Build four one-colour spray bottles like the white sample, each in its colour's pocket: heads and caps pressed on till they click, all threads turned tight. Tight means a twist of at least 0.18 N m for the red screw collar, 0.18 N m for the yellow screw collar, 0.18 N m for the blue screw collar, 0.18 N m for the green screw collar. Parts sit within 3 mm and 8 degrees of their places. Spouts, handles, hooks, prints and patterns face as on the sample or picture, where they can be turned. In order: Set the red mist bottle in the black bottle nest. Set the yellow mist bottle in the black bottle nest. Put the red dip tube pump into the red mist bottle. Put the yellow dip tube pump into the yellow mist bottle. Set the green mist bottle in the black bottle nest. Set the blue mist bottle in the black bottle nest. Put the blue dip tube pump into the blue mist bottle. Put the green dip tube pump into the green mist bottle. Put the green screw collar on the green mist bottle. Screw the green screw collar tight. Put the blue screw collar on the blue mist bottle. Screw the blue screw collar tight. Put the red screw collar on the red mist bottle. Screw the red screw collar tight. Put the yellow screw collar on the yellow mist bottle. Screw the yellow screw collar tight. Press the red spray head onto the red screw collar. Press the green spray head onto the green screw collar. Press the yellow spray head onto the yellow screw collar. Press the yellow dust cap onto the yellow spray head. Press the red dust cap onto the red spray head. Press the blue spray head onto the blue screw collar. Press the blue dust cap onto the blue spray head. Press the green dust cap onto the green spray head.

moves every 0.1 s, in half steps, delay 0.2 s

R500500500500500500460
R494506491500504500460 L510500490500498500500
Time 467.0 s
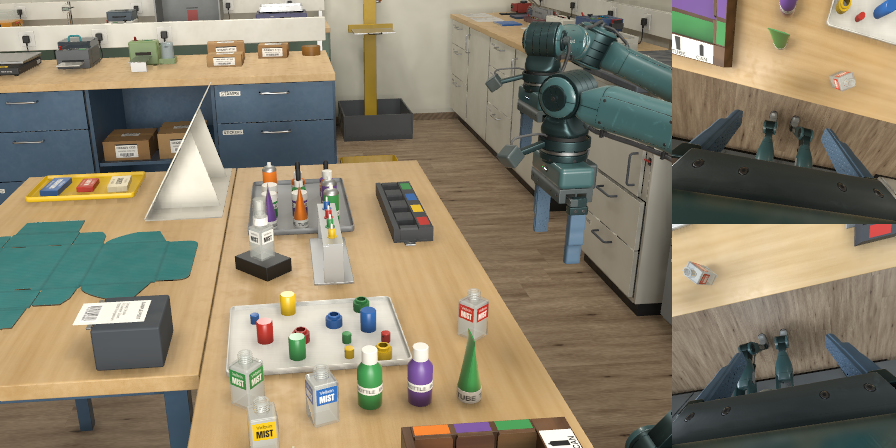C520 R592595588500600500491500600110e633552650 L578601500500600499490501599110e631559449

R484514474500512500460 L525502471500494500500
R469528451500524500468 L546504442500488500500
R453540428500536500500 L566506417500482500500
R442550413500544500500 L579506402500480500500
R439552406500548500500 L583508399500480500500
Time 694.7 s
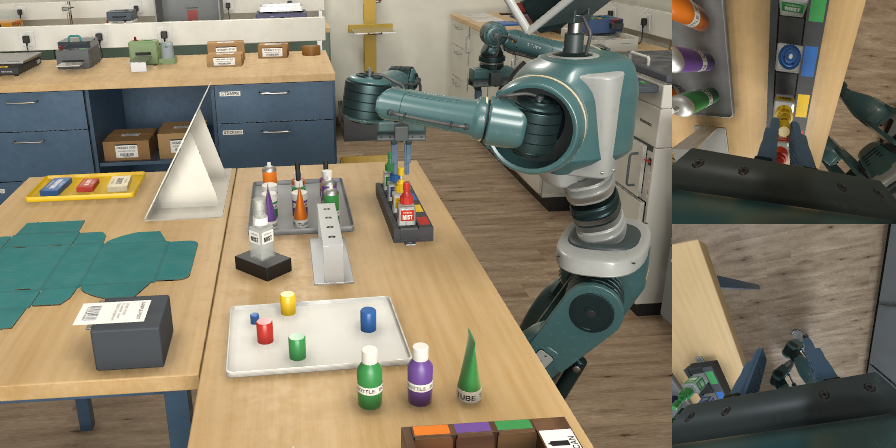C520 R603613758500600500599500514052e675581755 L535626673500600500600500494015e514567601

hold
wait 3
L500490500
L500478500
L500472500
L500476500
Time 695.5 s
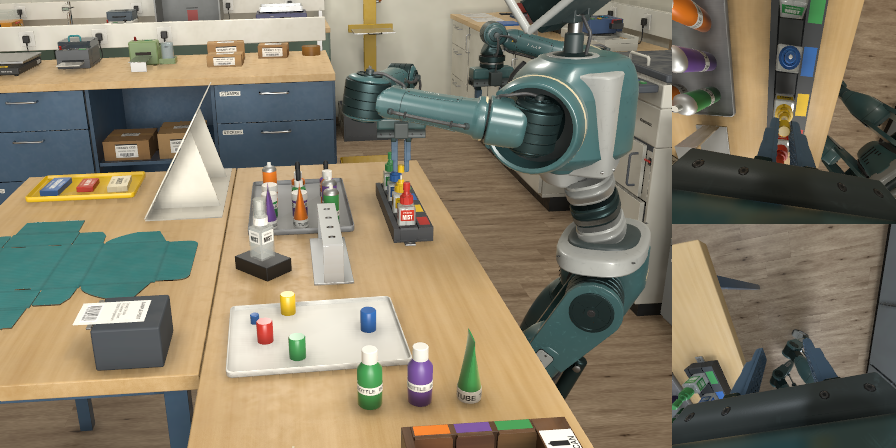C520 R603613758500600500599500515052e675581755 L535624673499600500600501494015e514566601

L500486500
hold
hold
L500500500
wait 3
L500512500
L500524500
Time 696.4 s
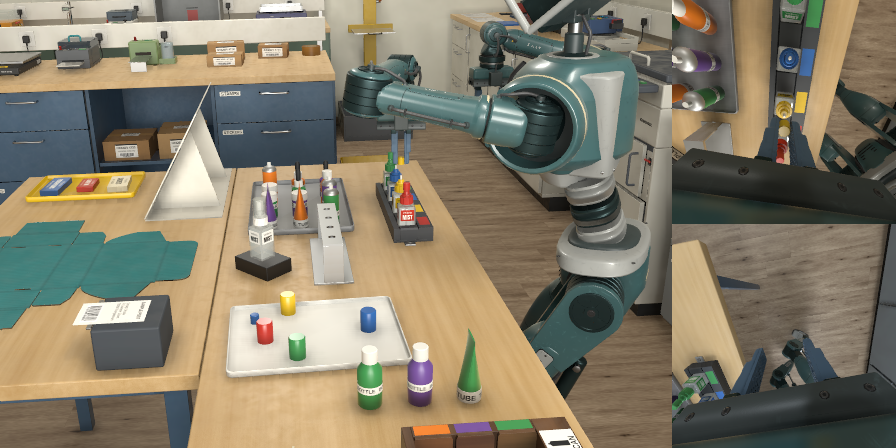C520 R603613758500600500599500515052e675581755 L535620673500600500600500494015e514564601

L501532498
L501532498
L500526500
L499518502
L500510500
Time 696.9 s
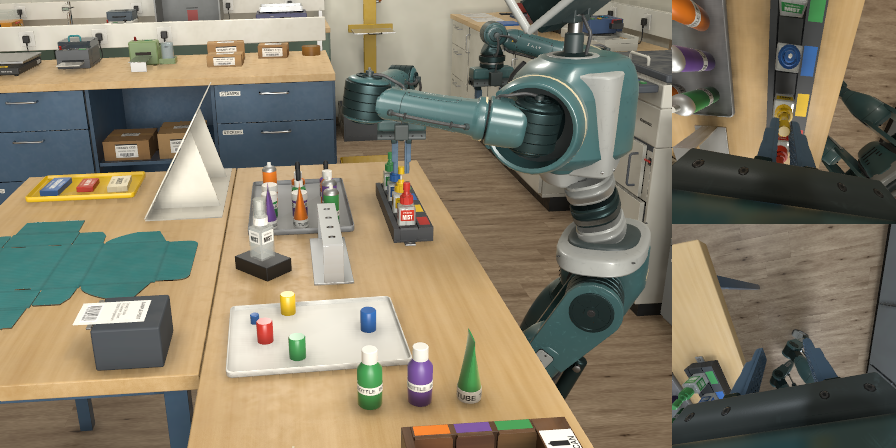C520 R603613758500600500599500514052e675581755 L535627672500600500600500494015e514567601

hold
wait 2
L500512500
L500518500
L500522500
L500524500
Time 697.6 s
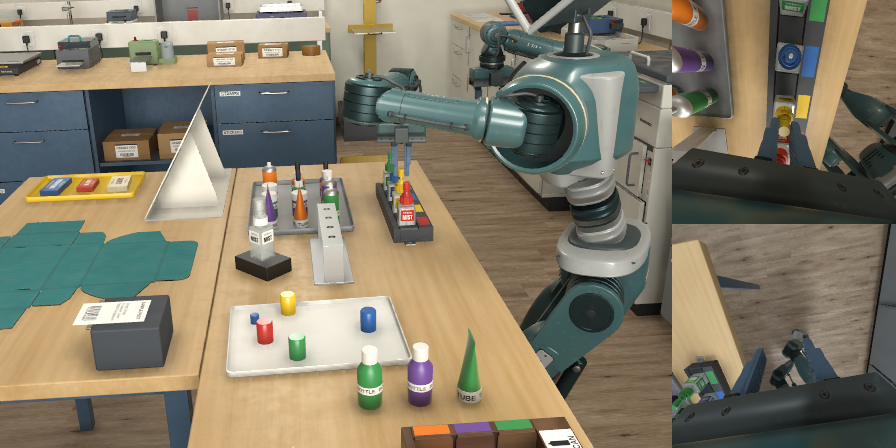C520 R603613757500600500599500515052e675581755 L535628673499600500600501494015e514568601

hold
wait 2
L498510499
L498504499498500499514
L500502500
L500502500
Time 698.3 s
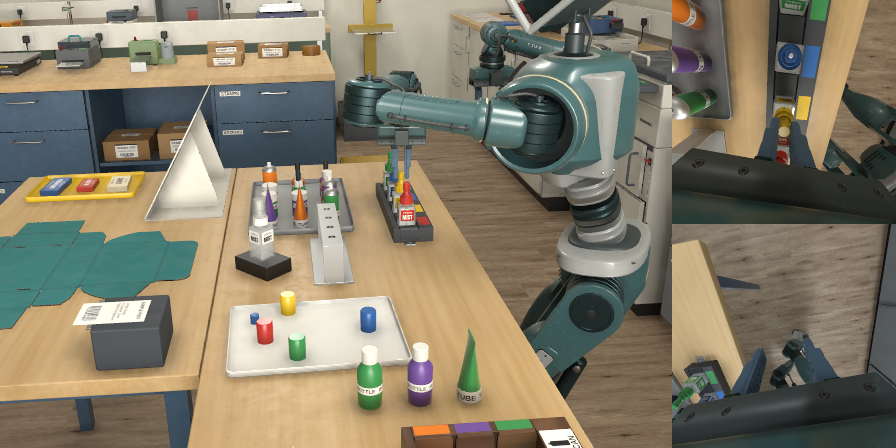C520 R603613757500600500599500514052e675581755 L535629673499600500600501494015e514569601

hold
L500496500
L500476500
L496454495500496500513
L481448467500472500500
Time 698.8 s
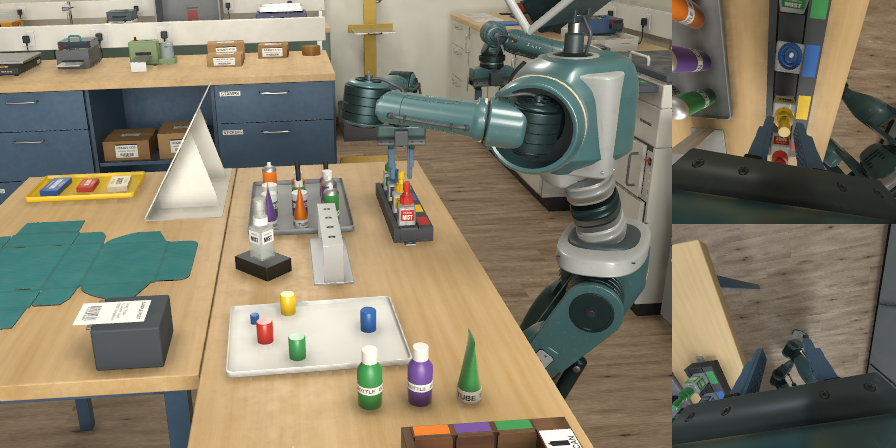C520 R603613758500600500599500514052e675581755 L535629673500600500600500494029e514569601

L466460434500446500500e493470427
L451484407500424500500
L441506393500410500500
L439518386500402500500
L439518386498402499500
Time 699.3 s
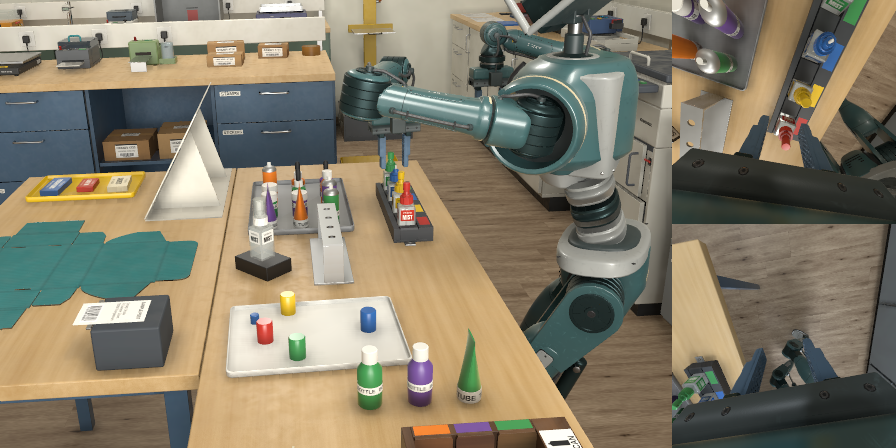C520 R603613758500600500599500515052e674581755 L529620661499600500596501527042e513563588

L439518386498402499500
L439518386499402502500e532510388
L439520386499402502500e539512396
L439516386500404500500e546518400
L439518386498404499500e548520411
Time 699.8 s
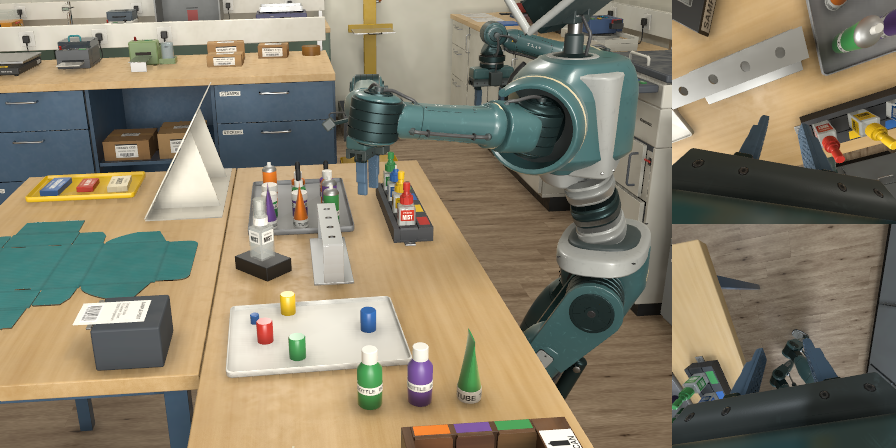C520 R603613758500600500599500515052e674581755 L512625627499600500531500595042e519567550

L439518386498404499500
L437518387500404500500
L439518386500402500500
L439518386499402502500
L439516386499404502500
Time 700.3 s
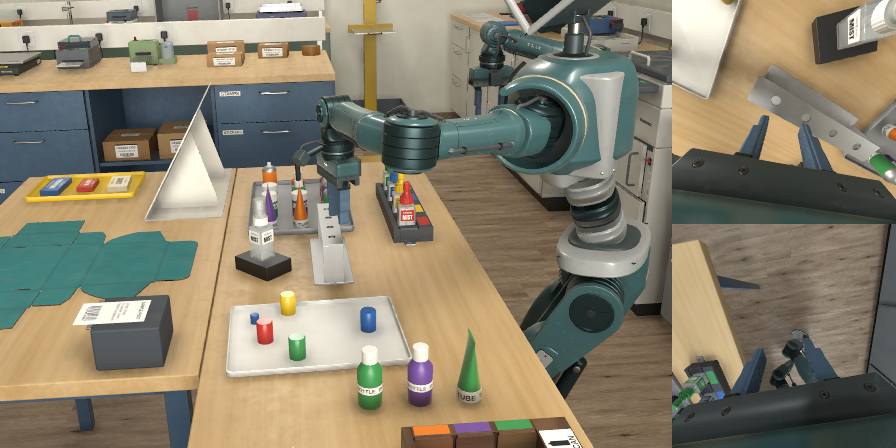C520 R603613758500600500599500514052e674581755 L497629600500600500454500589042e530572533

L439516386500404500500
L439518389500406500500
L444526399498414499500
L453536413498426499500
L470544445499452502500
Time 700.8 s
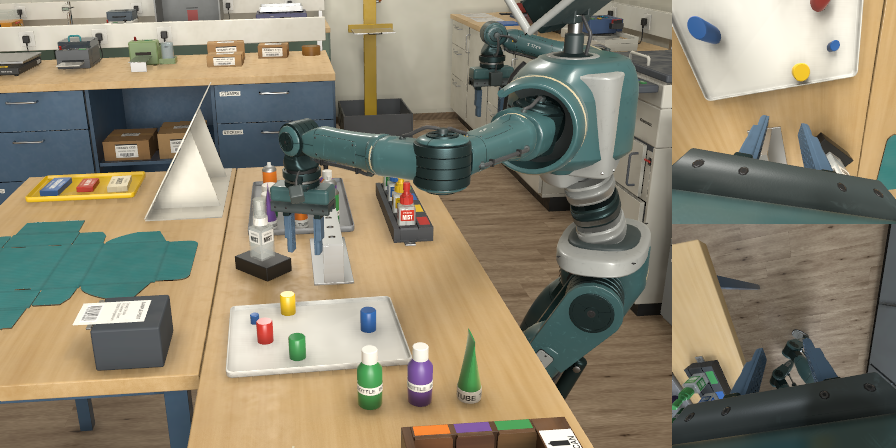C520 R603613758500600500599500514052e674581755 L482634570500600501402500521042e540576523

L487548476499480502500
L496532495499496502500
hold
hold
L500500503500500500500
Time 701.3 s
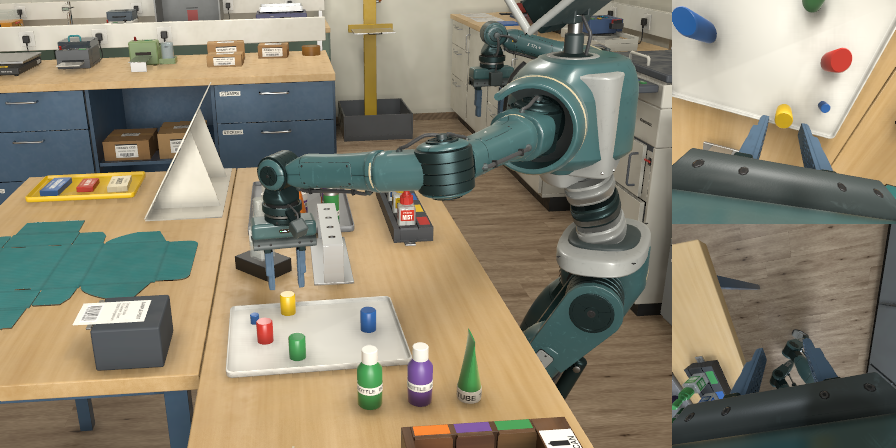C520 R603613758500600500599500514052e674581755 L475644557500600500401500483042e541578522

hold
hold
hold
L500510500
L500524500
L500536500
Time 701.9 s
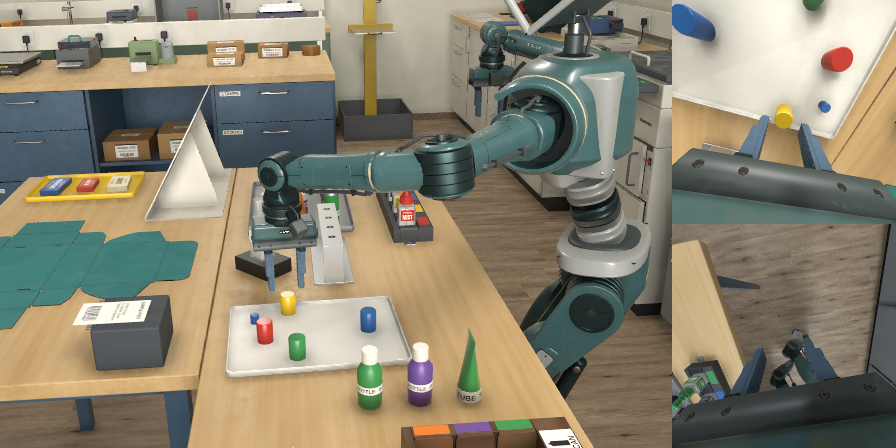C520 R603613758500600500599500515052e674581755 L475644557500600500401500483042e541578522

Re499500502 L500540500e494498505
L500534500
L499522502
L502514501
hold
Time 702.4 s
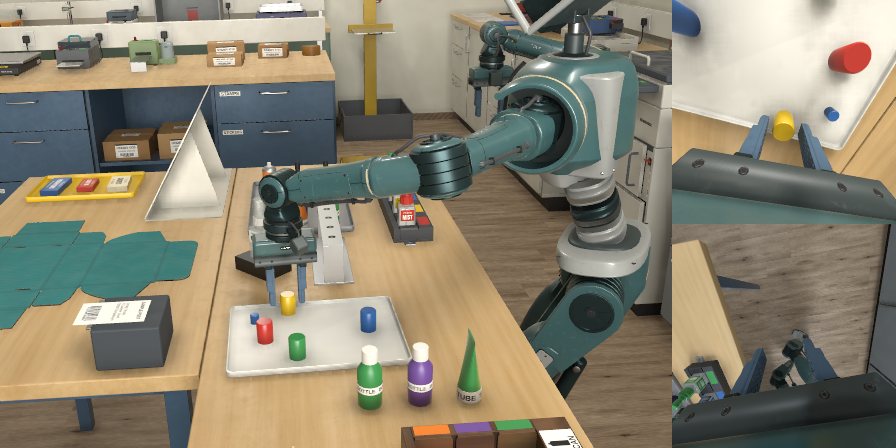C520 R603613758500600500599500514052e674581755 L475653557500600500401500483042e539578524

hold
hold
L500498500500500500460
L500498500500500500460
L500500500500500500460
hold
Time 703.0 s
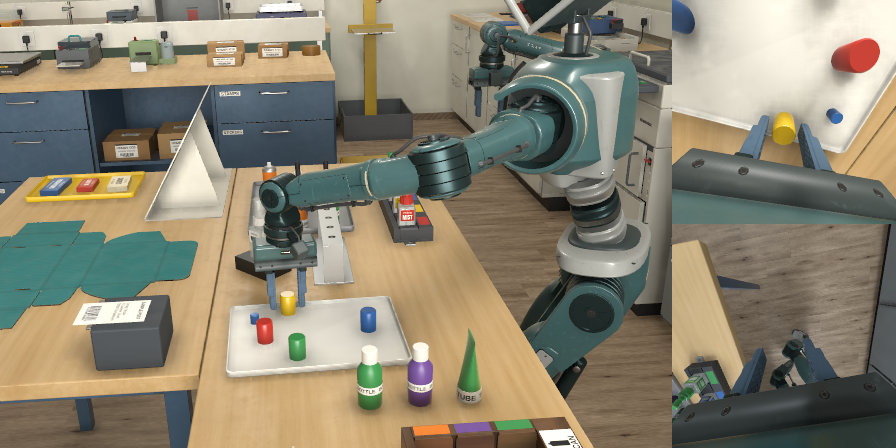C520 R603613758500600500599500514052e674581755 L475654557500600500401500483037e539578524

hold
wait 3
L500488500
L500464500
L504436508
L512414521
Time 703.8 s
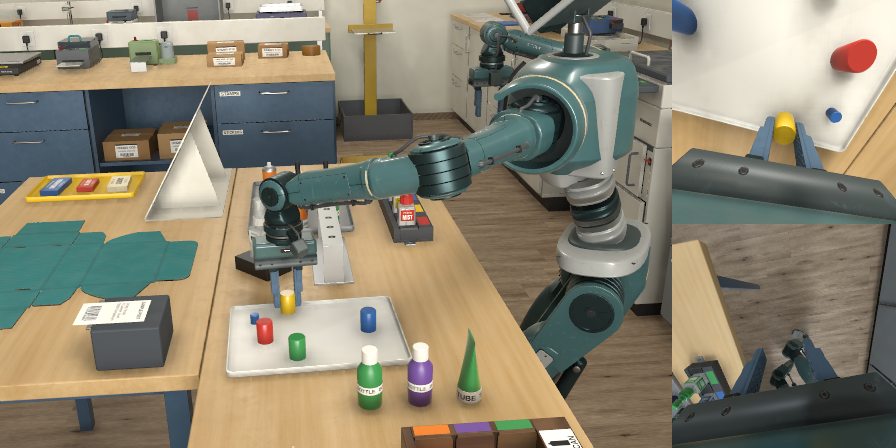C520 R603613758500600500599500514052e674581755 L475652557500600500401500483027e539578524

L523410543
L537420570
L548444592
L557464606
L561478614e470482528
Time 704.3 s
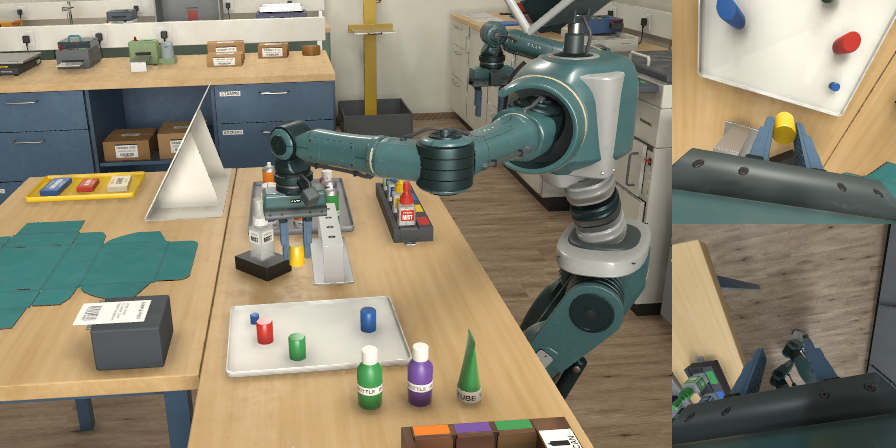C520 R603613758500600500599500514052e674581755 L481631569500600500401500483027e541576522

L561484614e463480535
L560484613e457476548
L561484614
L560484613
L560484613
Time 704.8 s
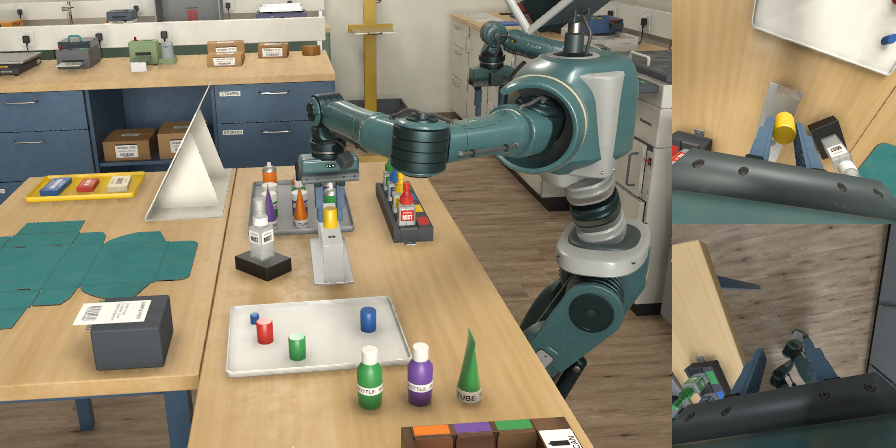C520 R603613757500600500599500515052e674581755 L496626598500600499401500483027e532571531

L561484614
L561484614e456470594
L561484614e462468603
L561482611e468474607
L560482613e477476613
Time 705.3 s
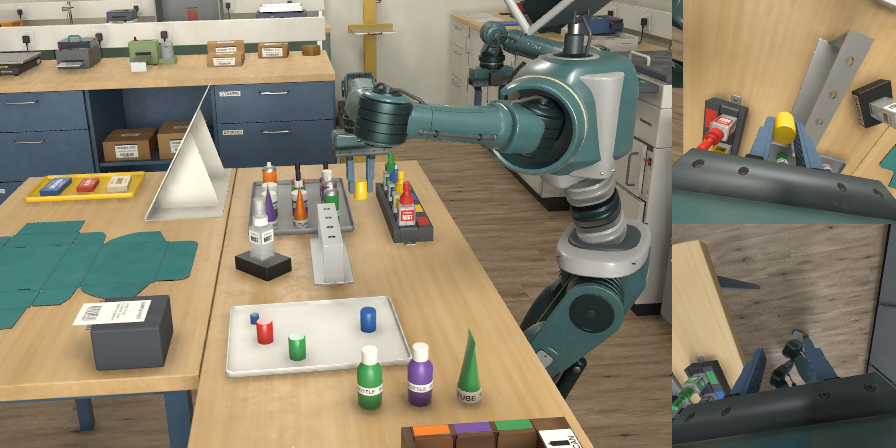C520 R603613758500600500599500515052e674581755 L512621629500600499401500483027e519565552

L560482613e486476617
L560484613e496478620
L560482613
L553492598
L542512576
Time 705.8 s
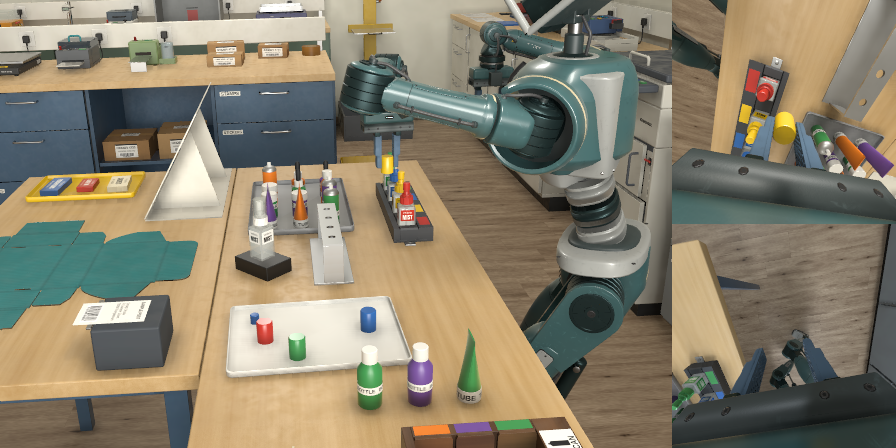C520 R603613758500600500599500515052e674581755 L529616662500600499401499483027e514557589

L524532546
L511542520
L502544504
L498542499
L500532500
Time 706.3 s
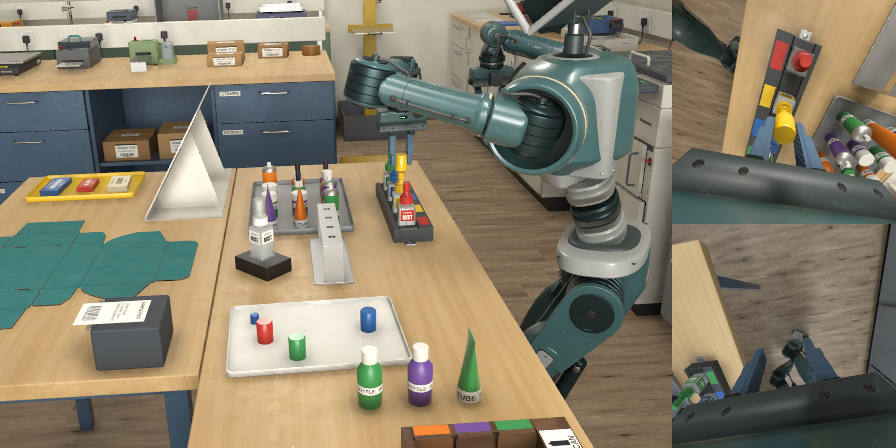C520 R603613758500600500599500515052e674581755 L535622673499600499401499483027e515560601

hold
hold
hold
L498500499
hold
hold
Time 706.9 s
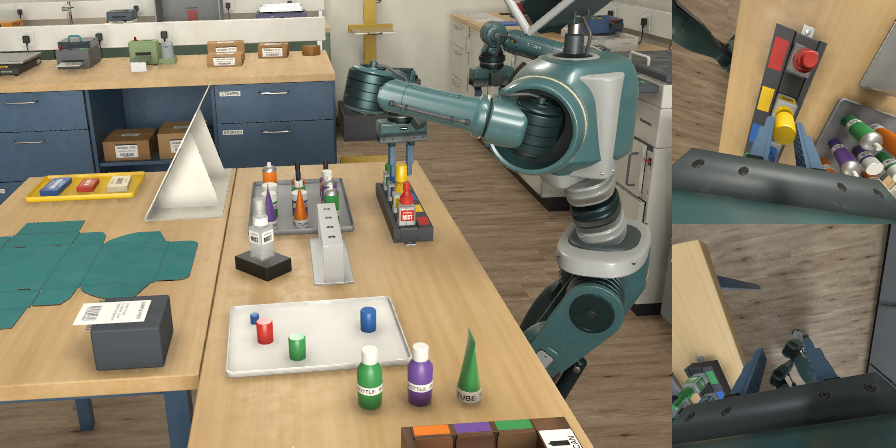C520 R603613758500600500599500514052e674581755 L535628673499600500401499483027e515563602

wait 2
L500502500
L499506502
L500510500
L500512500
L500510500
hold
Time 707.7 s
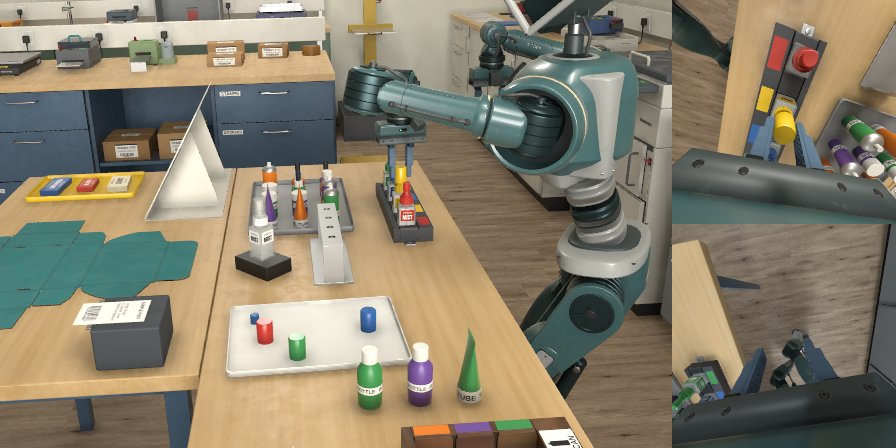C520 R603613758500600500599500514052e674581755 L534629673499600500401499483027e515563602

hold
L498502499
L498498499
L497502500
L500508500
L500508500
hold
